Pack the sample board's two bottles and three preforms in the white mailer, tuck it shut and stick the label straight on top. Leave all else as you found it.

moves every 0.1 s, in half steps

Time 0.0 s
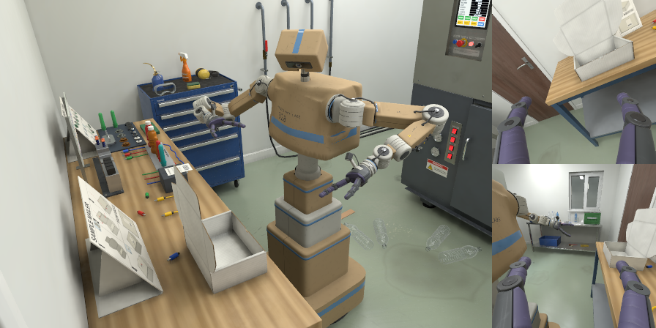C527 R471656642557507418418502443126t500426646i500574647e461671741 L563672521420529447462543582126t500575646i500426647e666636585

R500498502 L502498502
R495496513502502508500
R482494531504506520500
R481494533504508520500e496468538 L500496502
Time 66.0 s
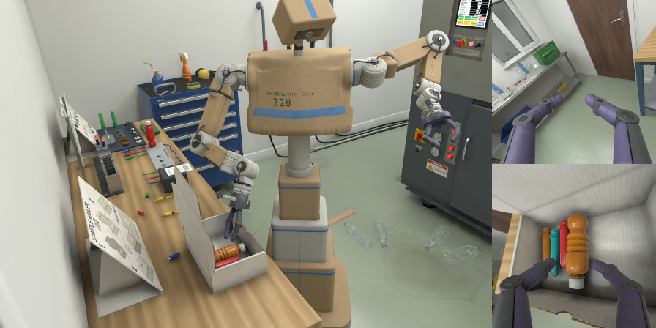C527 R473697507470576442463546580054t500464646i500535646e449650594 L655635535487529405413543526032t500525646i500476647e681579641

R475422553497524484500t500497500i500503500
R451430564495536477500
R434444572494546471500
R425462580493550469500e491526570
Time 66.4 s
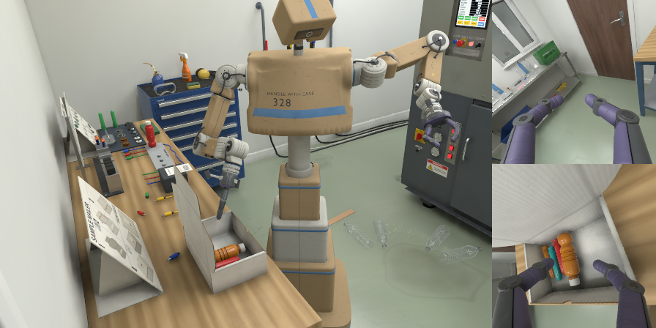C527 R463682521470579447494554584059t500461646i500537646e448656605 L655635535487529405413543526032t500525646i500476647e681579641

R422476585491552469500e483518571
R423492587492552473500
R421506587493552477500
R421514587496552480500
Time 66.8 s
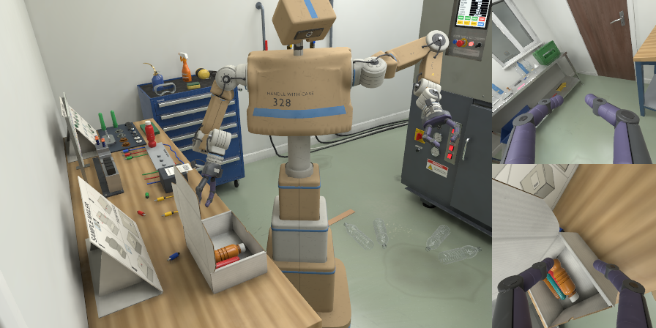C527 R448681538468583454534556576060t500461646i500537646e445660621 L655635535487529405413543526032t500525646i500476647e681579641

R420520585496552482500
R418522584497552486500
R418522582497552488500
R416520582498554490500
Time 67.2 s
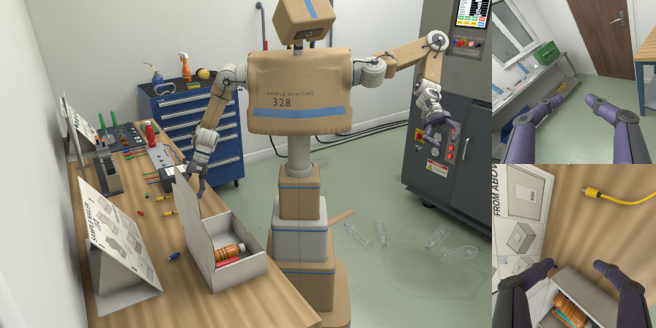C527 R431686555462585465564552557060t500461646i500537646e442659636 L654635535487529405413543526032t500525646i500476647e681579641

R418518582498554492500
R416514584497556497500
R416512586496556499500
R419508587496556499500
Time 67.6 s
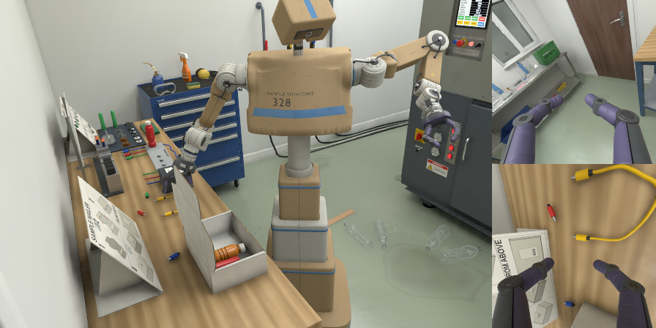C527 R414689572454586478582551527060t500461646i500537646e440656648 L654635535487529405413543526032t500525646i500476647e681579641

R423502589496554501500e482474549
R426498592495554503500e480470549
R430494593493552504500e484470551
R433490597493554506500e491470551
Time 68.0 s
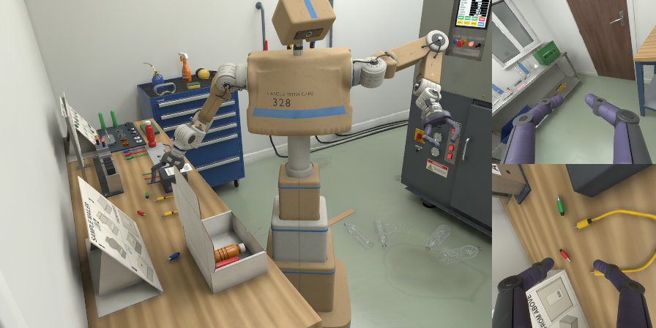C527 R400688591448585492585552493060t500461646i500537646e438651658 L654635536487529405413543526032t500525646i500476647e681579641

R437488598493554508500e492468549
R442486601492554510500e493466551
R447482602490552510500e497466552
R453480602490552512500e503464551
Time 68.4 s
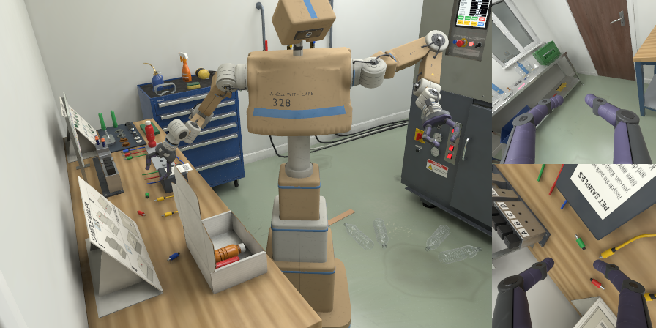C527 R388685612443582507573555460060t500461646i500537646e438646669 L654635536487529405413543525032t500525646i500476647e681579641

R458482607490552512500e507464550
R463484611491552514500e511464551
R467484612491550514500e519468549
R472486613491548516500
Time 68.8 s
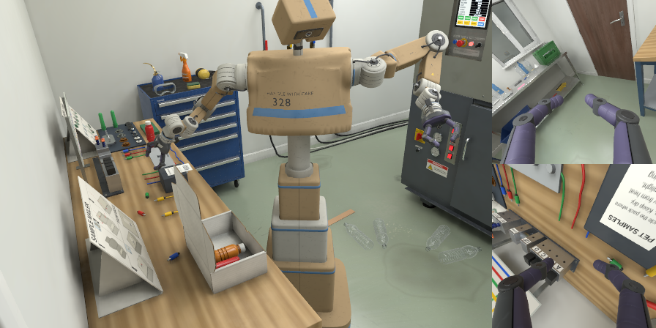C527 R381682635441577522548556433060t500461646i500537646e442640678 L654635536487529405413543525032t500525646i500476647e681579641

R474488614490548519500
R477488611490546519500
R477488611490544519500
R477490611488544521500
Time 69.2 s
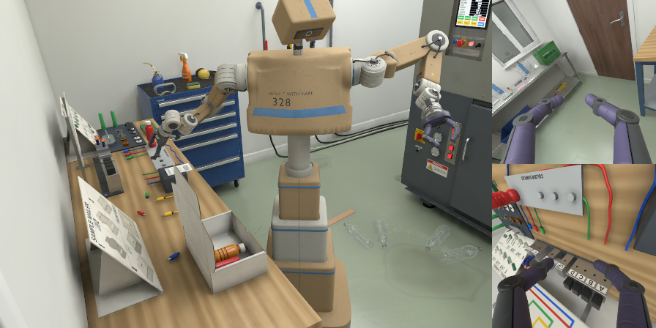C527 R376679658440572535517554418060t500461646i500537646e451639685 L654635536487529405413543525032t500525646i500476647e682579641

R475492612489544523500
R475492610489540523500
R475494612487538525500
R477498611487538525500
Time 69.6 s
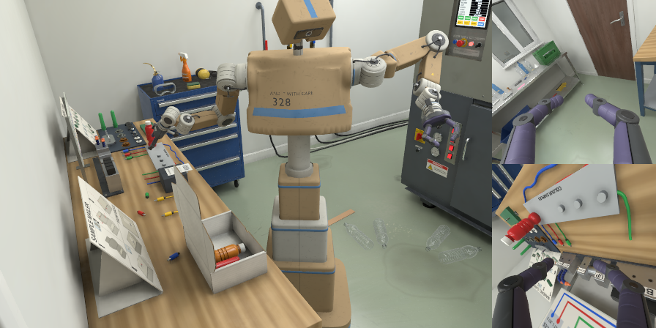C527 R372678681441567545484545412060t500461646i500537646e463650678 L654635536487529405413543525032t500525646i500476647e682579641

R478500615488538527500e520570404
R478502615488536527500e497554404
R480504615486534528500e480534420
R480504615484532530500e465516442
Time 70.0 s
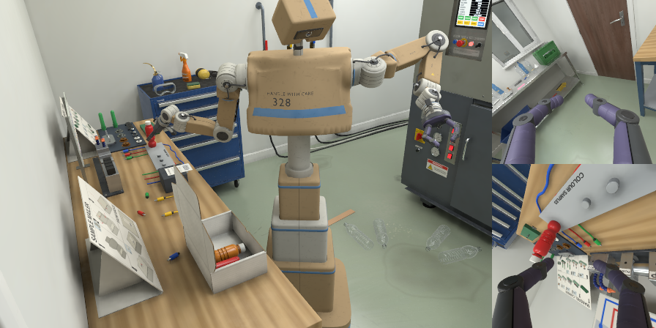C527 R367678705441561553455530416060t500461646i500537646e464661660 L654635536487529405413543525032t500525646i500476647e681579641

R482504614485532532500e455504463
R481504611483530532500
R482504602483526532500
R485502583486520528500
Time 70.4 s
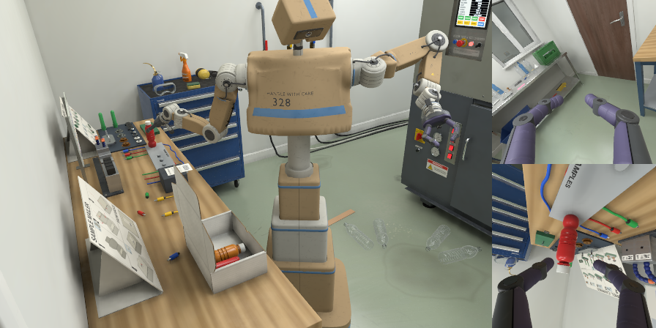C527 R364679728440555558434507425060t500461646i500537646e454660655 L654635536487529405413543526032t500525646i500476647e681579641

R491500559490514521500
R494498530494508511500
R496498509
hold
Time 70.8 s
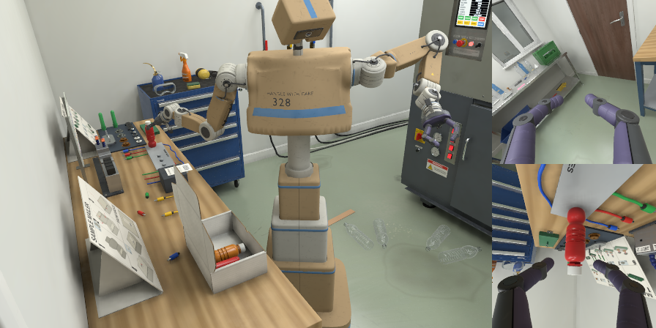C527 R363679734439553559430500428060t500461646i500537646e450658657 L654635536487529405413543525032t500525646i500476647e681579641

hold
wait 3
R501498496
hold
R499498496
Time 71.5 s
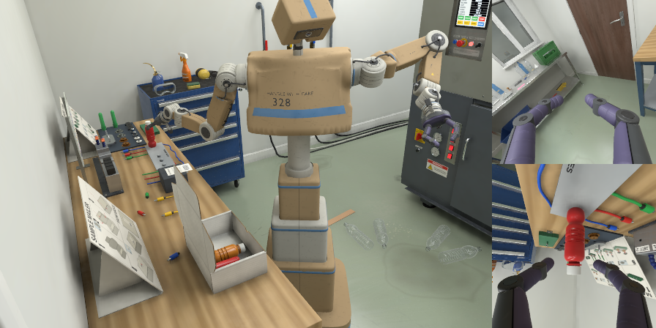C527 R363679734439553559430500428060t500461646i500537646e450659657 L654635536487529405413543525032t500525646i500476647e681579641

hold
hold
R492506508
R482516518
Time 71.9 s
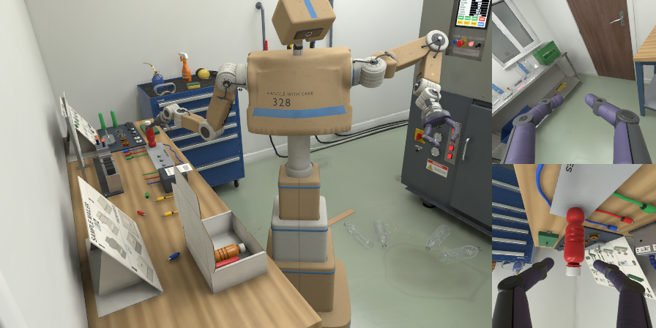C527 R362680734439553559430500428060t500461646i500537646e450658657 L654635536487529405413543525032t500525646i500476647e681579641

R473526528
R470530531
R471526527
R476520522t500505500i500495500
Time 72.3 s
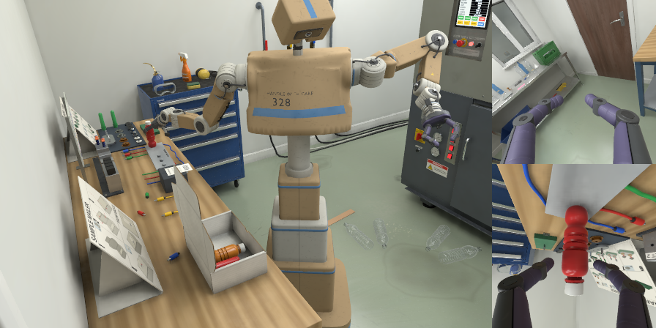C527 R356686741439553559430500428060t500461646i500537646e444653662 L654635536487529405413543525032t500525646i500476647e681579641

R483514516
R486508511t500505500i500495500
R493502506t500505500i500495500
Rt500505500i500495500
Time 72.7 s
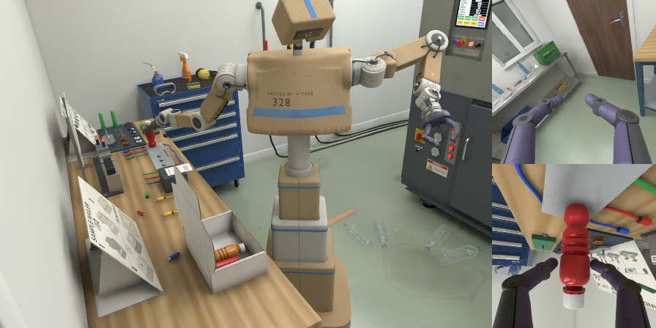C527 R353688743439553559430500428047t500468646i500531646e441649665 L654635536487529405413543525032t500525646i500476647e681579641

Rt500505500i500495500
Rt500505500i500495500
Rt500502499i500497499
Rt500505499i500492498
R500494500t500508498i500486497
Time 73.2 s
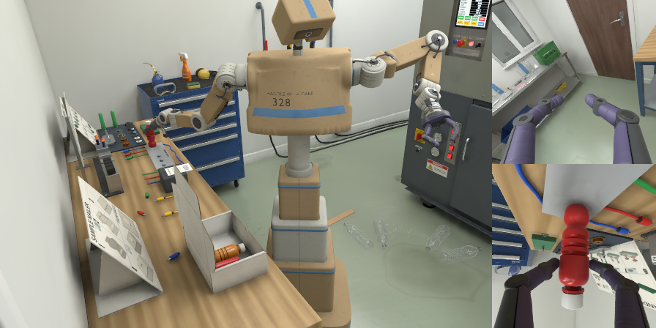C527 R353688743439553559430500428042t500471646i500529646e441649665 L654635536487529405413543525032t500525646i500476647e681579641

R502486500i500487497e497500495
R502476500t500509498i500486497e499502494
R502470500t500510498
R502472500
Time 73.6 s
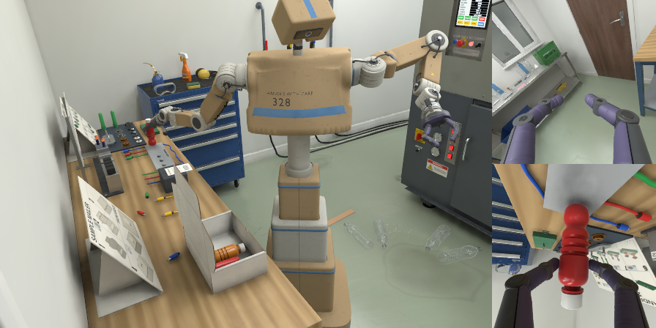C527 R354685744439553559430500428040t500471646i500528646e441650665 L654635536487529405413543525032t500525646i500476647e681579641

R502474500
R502480498
hold
R500496498
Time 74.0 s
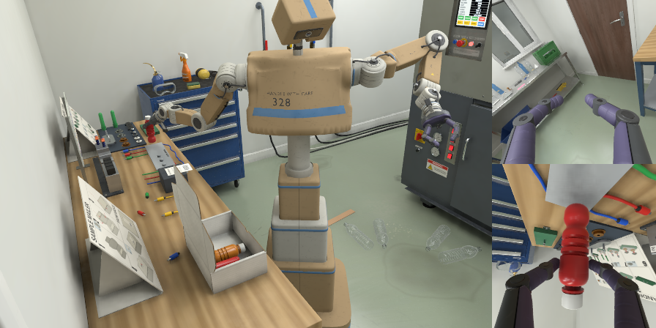C527 R354681744439553559430500428040t500472646i500528646e441650665 L654635536487529405413543525032t500525646i500476647e681579641

hold
hold
B501501498
B503505491
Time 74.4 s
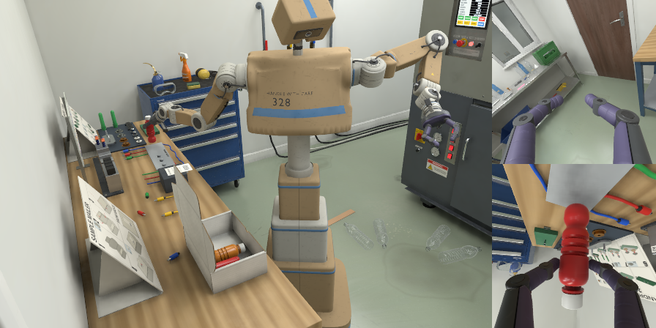C527 R354681744439553559430500428040t500472646i500528646e441650665 L654635536487529405414543526032t500525646i500476647e682579641

B507511480
B511516469
B516521459
B520527449
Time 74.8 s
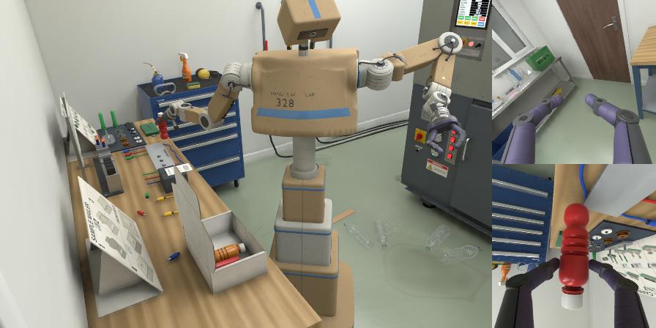C527 R373682756445553565424500436040t500472646i500528646e450650668 L651635519477529407416543534032t500525646i500476647e688579624

B522531441
B525535432
B528537426
B531540421
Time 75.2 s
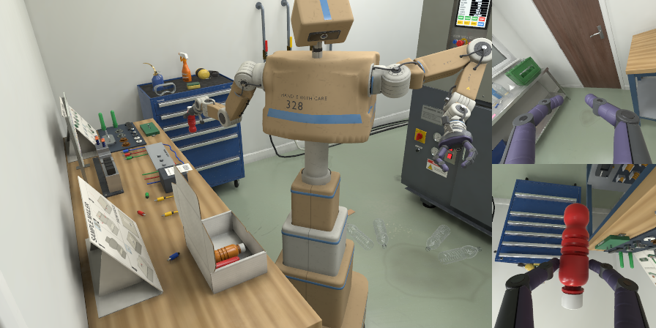C527 R408682773457553573414500449040t500472646i500528646e471650673 L642635492462529412423543548032t500525646i500476647e696579586

B532541419
B533543416
B533543414
B532541417
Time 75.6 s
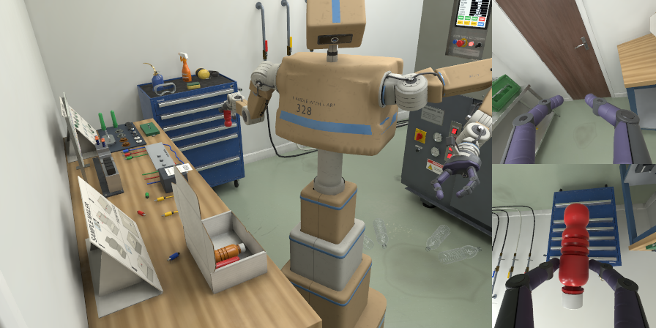C527 R460681785475553581404500471040t500472646i500528646e498650674 L622635457442529424437543564032t500525646i500476647e697579536

B532541418
B530539423
B527536429
B525533435
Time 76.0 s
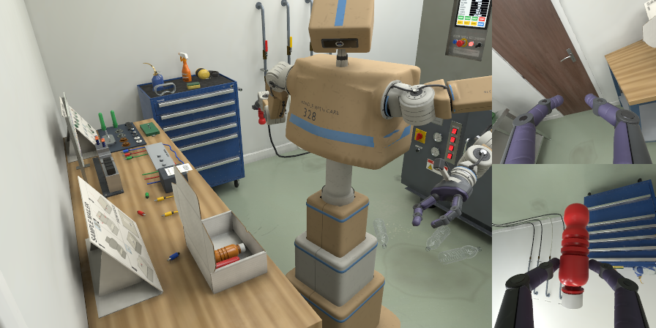C527 R517681784496553585400500495040t500472646i500528646e523650669 L593635427425529440455543578032t500525646i500476647e686579490

B522529443
B518524453
B514519462
B510514472
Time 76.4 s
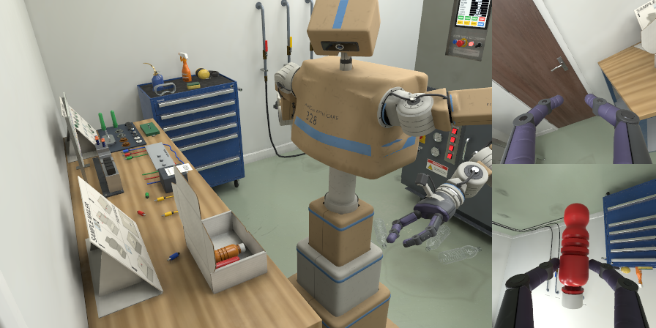C527 R543681779506553585400500507040t500472646i500528646e538650662 L576635415419529450464543583032t500525646i500476647e674579462

B506509483
hold
hold
hold
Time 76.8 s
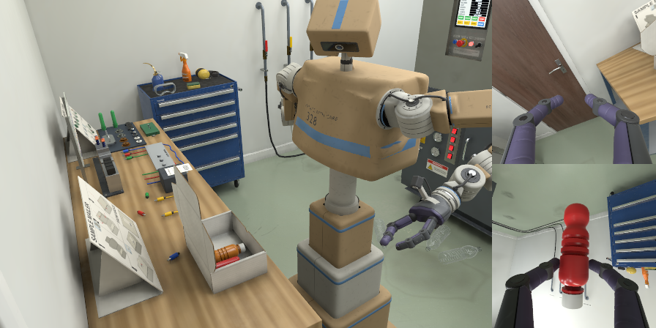C527 R550681778509553584401500510040t500472646i500528646e541650661 L572635413417529452467543584032t500525646i500476647e671579456

hold
hold
hold
hold
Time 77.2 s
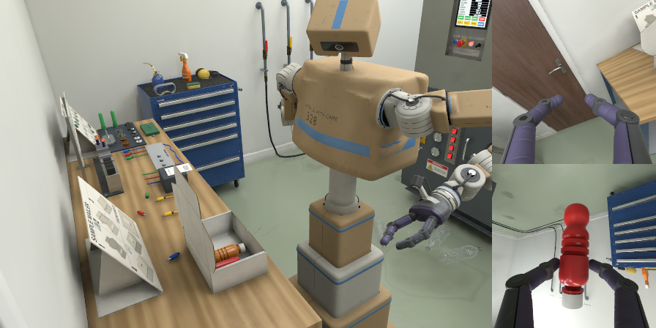C527 R550681778509553584401500510040t500472646i500528646e541650661 L572635413417529452467543584032t500525646i500476647e671579457

hold
R484502483503488493500
R466504465503476487500
R444508443506462480500
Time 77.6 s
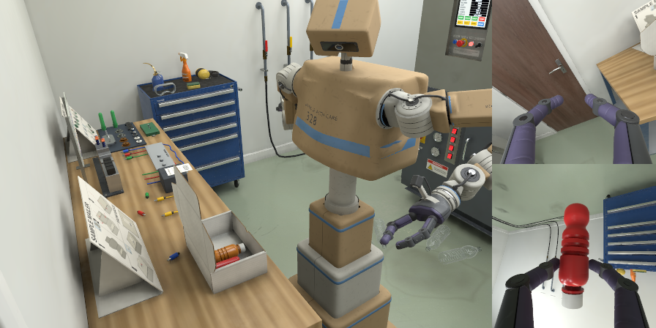C527 R546682775504552585400505502040t500472646i500528646e542653657 L572635413417529452467543584032t500525646i500476647e671579457

R431510429509454477500
R424512416509446476500e520542422
R421510413509444474500e523532429
R424510414509444474500e529522438
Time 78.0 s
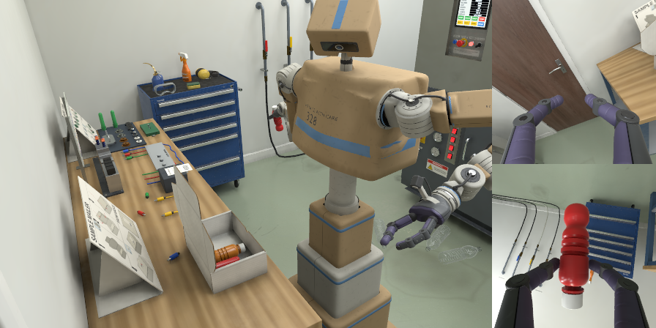C527 R529684756480548586410525465040t500472646i500528646e546661642 L572635413417529452467543584032t500525646i500476647e671579457

R423510410507444474500e535514445
R425508410505444476500e535508455
R427508412505444478500e537504465
R429508409505444478500e539500471
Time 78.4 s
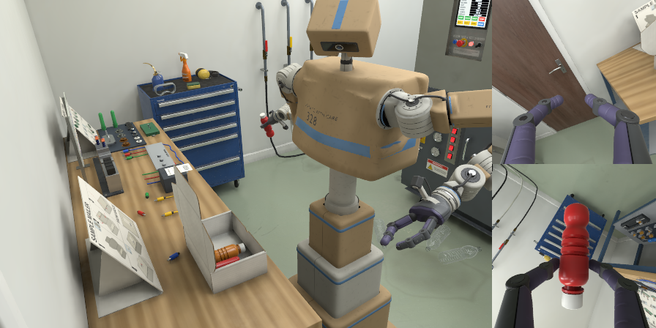C527 R514687738457550576434541436040t500472646i500528646e553664631 L572635413417529452466543584032t500525646i500476647e671579457

R431508409505444478500e536496480
R430508407505442478500e536492486
R435508408506444480500e531492493
R436506405506444482500e528492498
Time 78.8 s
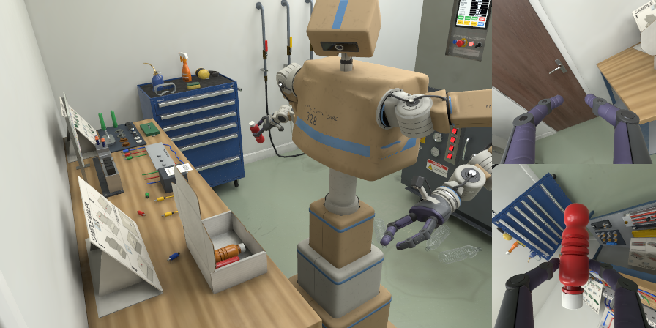C527 R499688718439554558470552420040t500472646i500528646e559663627 L572635413417529452466543584032t500525646i500476647e671579457

R438506405506446482500e523492501
R440506405507446484500e519492504
R441506400507444484500e516492507
R445506399507446486500e512494508
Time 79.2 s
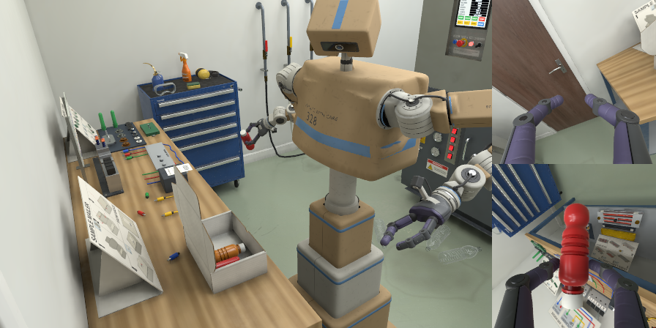C527 R487690697428560536507558419040t500472646i500528646e563662627 L572635413417529452467543584032t500525646i500476647e671579457

R447504399508448490500
R451506396508448492500e521490512
R453504396508448492500e522488516
R455504395511448494500e521484522
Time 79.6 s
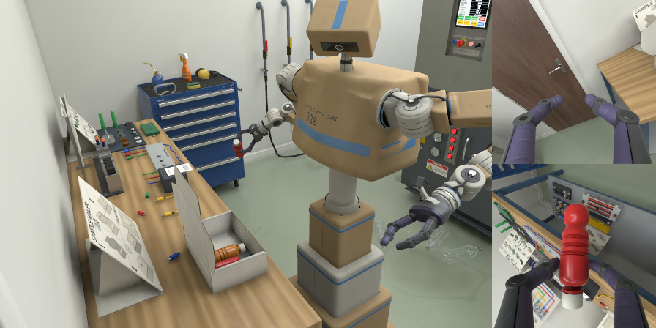C527 R477691675423563513538561431040t500472646i500528646e566660628 L572635413417529452467543584032t500525646i500476647e671579457

R456504393511450495500e510490518
R458504393511450495500e507492521
R460502390510450498500e499494523
R464500391510452500500
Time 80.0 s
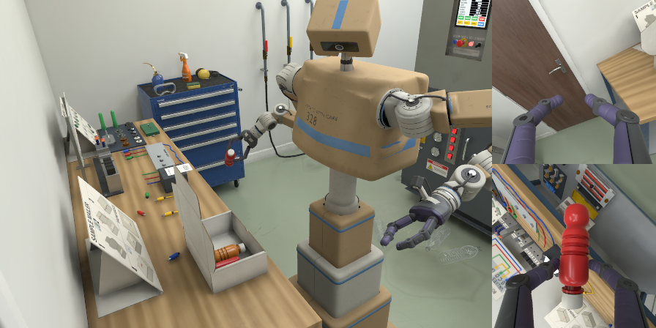C527 R469692651424564491560565454040t500472646i500528646e567658632 L572635413417529452467543584032t500525646i500476647e671579457

R464500393511452502500e484500520
R466498393513452501500e483500524
R470498392513454503500e473506518
R472496390513454505500e465512510
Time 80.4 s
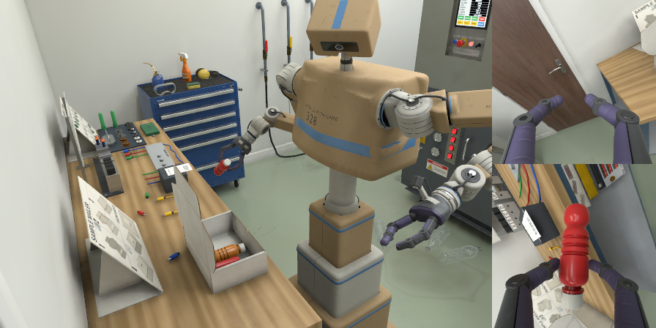C527 R463692628429565473570569482040t500472646i500528646e563659635 L572635413417529452467543584032t500525646i500476647e671579457

R473496387513454505500e463508518
R477492386514454507500e459506517
R479492388512456508500e452512504
R483490387514456509500e444516490
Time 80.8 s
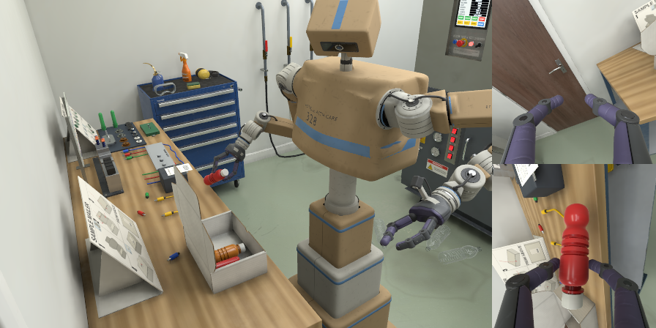C527 R459691604436565458567573511040t500472646i500528646e555661637 L572635413417529452467543584032t500525646i500476647e671579457

R485488387515456511500e442512496
R489484386517456513500e439508503
R494482387518456515500
R497480386518456517500
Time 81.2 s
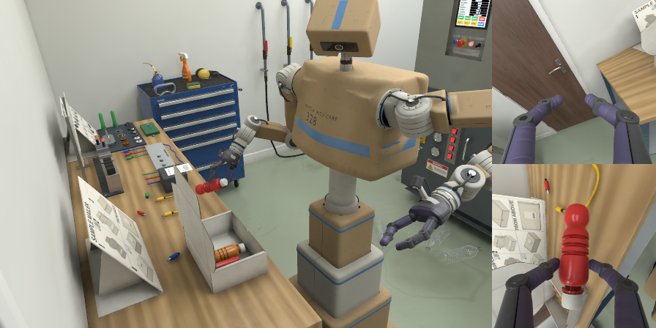C527 R457688583444565449555575537040t500472646i500528646e543664635 L571635413417529452467543584032t500525646i500476647e671579457

R499480385518456517500e431508474
R506478386518456518500e425504477
R510476387521456520500e427502467
R514476388521456522500e430500452
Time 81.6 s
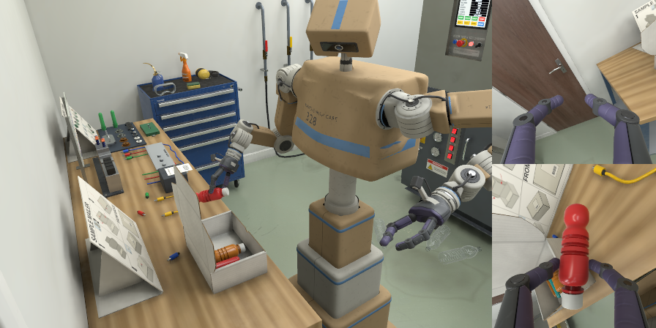C527 R459683555453567442525573564040t500472646i500528646e528665629 L571635413417529452467543584032t500525646i500476647e671579457

R517476390522454524500e427492457
R523484391524452523500e428490450
R527490392526450525500e425484447
R530500393526450523500e424478445
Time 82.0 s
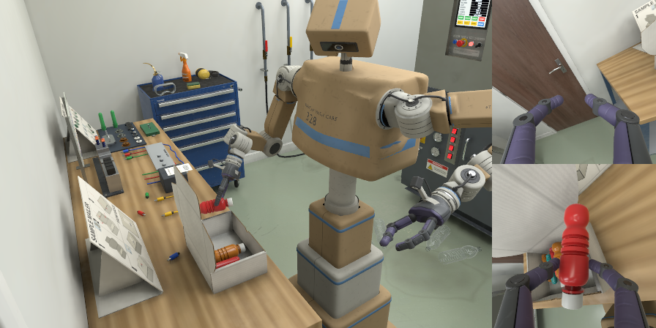C527 R464681532461570440488561578040t500472646i500528646e513663618 L571635413417529452467543584032t500525646i500476647e671579457

R531510401527452521500e421468448
R528516420524460515500e430464454
R521514446517470511500e450470466
R512508473510482506500e471482480
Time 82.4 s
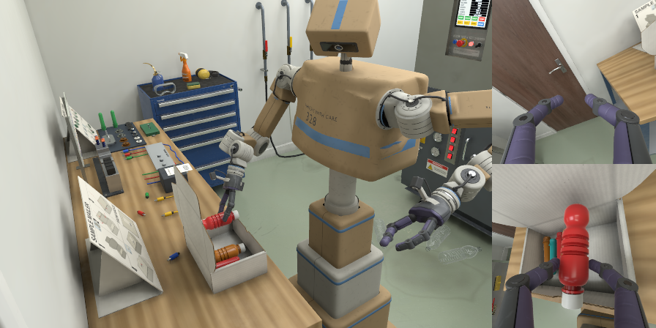C527 R469685517469576442462546580040t500472646i500528646e500657608 L571635412417529452467543584032t500525646i500476647e671579457

hold
R502498502
hold
R500498502500500500500
R501500504510500506500e488490484
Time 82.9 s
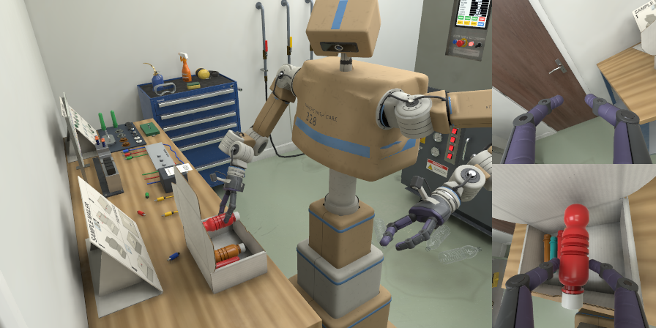C527 R469685516469576443460545580040t500472646i500528646e498656607 L571635413417529452467543584032t500525646i500476647e671579457

R501502506521500514500
R499504506532502517500e511492422
R498506502537500519500e549508405
R495522497532498514500
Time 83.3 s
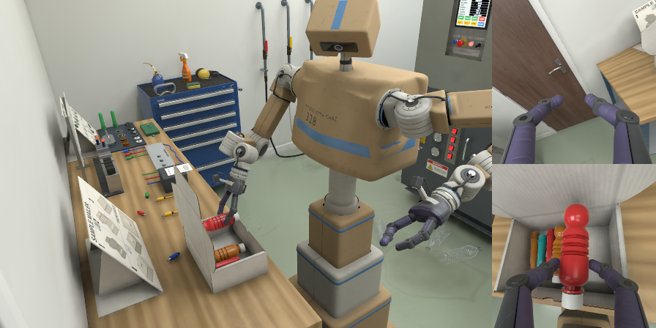C527 R468686517461582458457524587040t500472646i500528646e501655595 L571635413417529452467543584032t500525646i500476647e671579457

R491544498522500507500
R484558500511502504500
R486564501e433454529
R490562500e445458520
